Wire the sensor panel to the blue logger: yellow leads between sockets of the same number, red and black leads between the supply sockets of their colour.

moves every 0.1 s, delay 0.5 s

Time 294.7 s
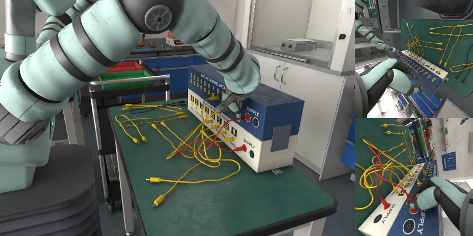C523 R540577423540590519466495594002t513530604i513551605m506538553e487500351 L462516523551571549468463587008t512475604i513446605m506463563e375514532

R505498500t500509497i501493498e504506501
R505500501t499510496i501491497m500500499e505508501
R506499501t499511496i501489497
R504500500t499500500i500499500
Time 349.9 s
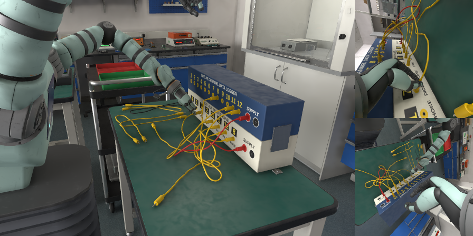C523 R509503421556580480469543585009t513524604i513554605m505537563e458475353 L513602500556579523456505590000t516469605i515456605m506463555e424526527

L500499499t496504499i498492500m500500505
Lt497506499i498490500m499500505
Lt497506499i498489501
L499498498t497505500m500500502
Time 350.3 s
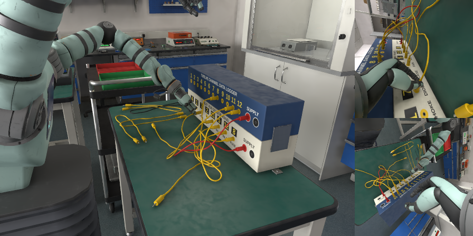C523 R509503421556580480469543585009t513524604i513554605m505537563e458475353 L513602500556579523456505590000t517469605i515456605m506463555e424526527

L497498498501499498500t499502500i500498501
L495499499502499496500i500501500
L495500499502499495500t500499500
L495499499502499496500i500501500
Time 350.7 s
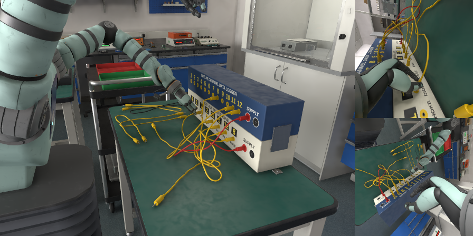C523 R511504422556580479469543585009t513524604i513554605m505537563e458475352 L513603500556580523456505590003t515472604i513451604m505463560e423525527

L496497499501500497500
L497494498
L496492498500500500500
L496491498
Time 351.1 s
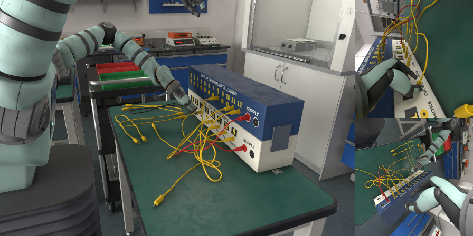C523 R510504422556580480469543585009t513524604i513554605m505537563e458475352 L513603500558578525456505589010t512477604i513445605m505463562e421526529

L497491498
L497493498
hold
hold
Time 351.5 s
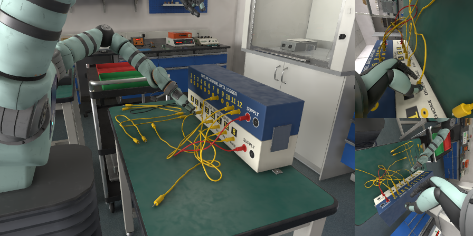C523 R510504422556580480469543585009t513524604i513554605m505537563e458475352 L511602500561575526455506589008t512476604i513446605m506463562e418529531

hold
L502501500
L504503500500499500500
L504506499
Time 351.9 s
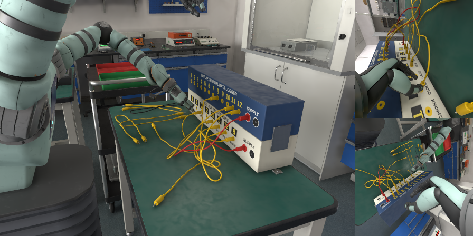C523 R510504422556580480469543585009t513524604i513554605m505537563e458475352 L510599499561575526455506589008t512476604i513446605m506463562e417526530

L503508500500499500500
L501507500
L499503499
L499501499
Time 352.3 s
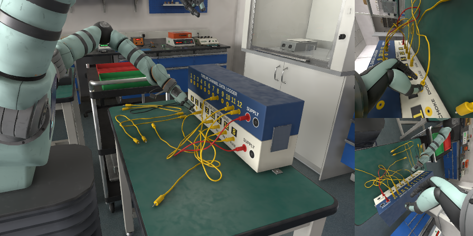C523 R510504422556580480469543585009t513524604i513554605m505537563e458475352 L511600499561575526455506589008t512476604i513446605m506463562e417526530

L499499499
hold
hold
Lt500498500i500503500
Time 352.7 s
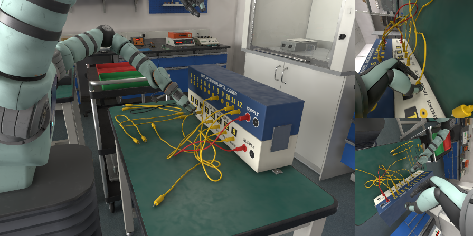C523 R510504422556580480469543585009t513524604i513554605m505537563e458475352 L512603500560575527454506589008t512476604i513446605m506463562e419529530

Lt500496500i500505500
Lt500496500i500506500
Lt500496500i501506500
Lt500496500i501506500
Lt500496500i501506499
Lt500496500i500501499
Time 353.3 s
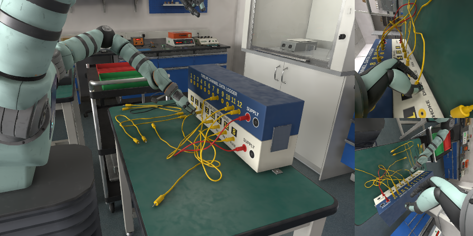C523 R510504422556580480469543585009t513524604i513554605m505537563e458475352 L512604500561575527454506589008t512475604i513446605m506463562e419530531

Lt501497499i501505498
Lt501493498i502510497m500500498
Lt501489496i502514495m500500497
hold
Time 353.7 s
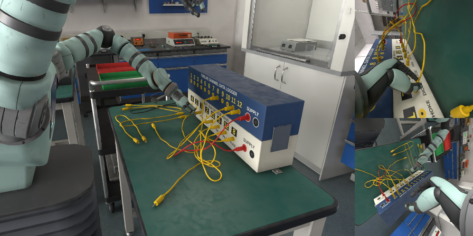C523 R510504422556580480469543585009t513524604i513554605m505537563e458475352 L512604500561575527454506589000t513471604i513453606m506463562e419530531

Lm500500497
hold
Lm500500497
hold
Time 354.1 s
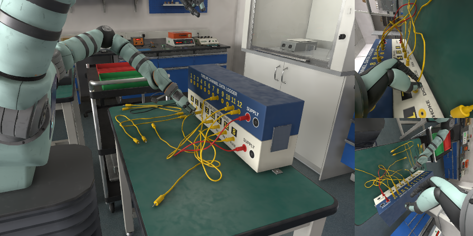C523 R510504422556580480469543585009t513524604i513554605m505537563e458475352 L512604500561575527454506589000t513469605i514454606m506463562e419530531

hold
Lm500500498
L500498499499501502500
L501496500498502505500
L502496502499502504500m500500498
L504497502500501502500
L506498502
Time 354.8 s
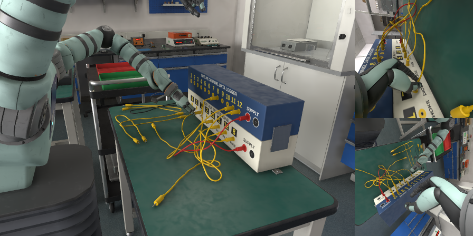C523 R510504422556580480469543585009t513524604i513554605m505537563e458475352 L512604500561575527454506589000t512469604i514455605m506463556e419530531

L507499503
L508500504
L509500505
hold
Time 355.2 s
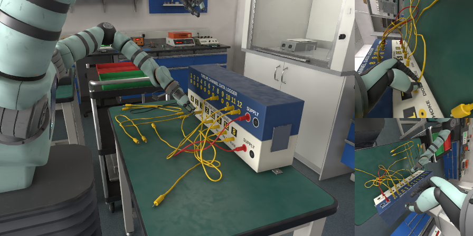C523 R510504422556580480469543585009t513524604i513554605m505537563e458475352 L512603500557578524456505590000t513470605i514456605m506463554e421527529

hold
hold
L502499503
L500499501
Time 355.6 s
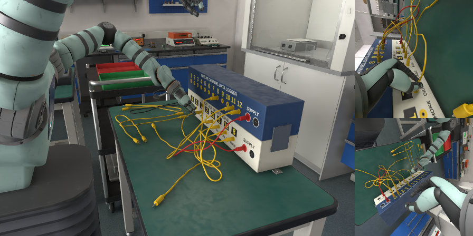C523 R510504421556580480469543585009t513524604i513554605m505537563e458475352 L513603500557579524456505590000t514471605i514457605m506463553e423526528

L498500500
L496499500
L496499500
hold
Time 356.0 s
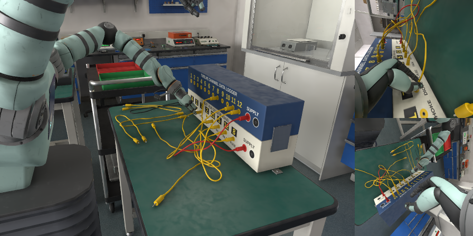C523 R510504421556580480469543585009t513524604i513554605m505537563e458475352 L514603500557579523456505590000t514471605i514457605m506463553e423526527

L498498499
hold
hold
hold
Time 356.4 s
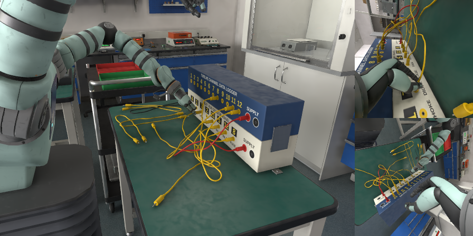C523 R511504422556580480469543585009t513524604i513554605m505537563e458475352 L513603500557579524456505590000t513470605i514456605m506463553e422526528

Lt502490497i502510497m500499500
Lt501496499i500502499m500500502
Lt501503500i500494500m500501506
Lt501505500i499491500m500499507
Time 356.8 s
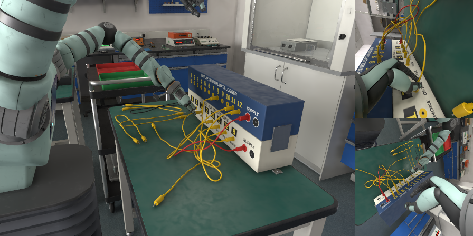C523 R510504422556580480469543585009t513524604i513554605m505537563e458475352 L513603500557579524456505590000t512470604i514456605m506463553e422526528

Lt501506500i499491499m500500507
Lt500504500i499494500
Li500498500m500500501
Lm499500500
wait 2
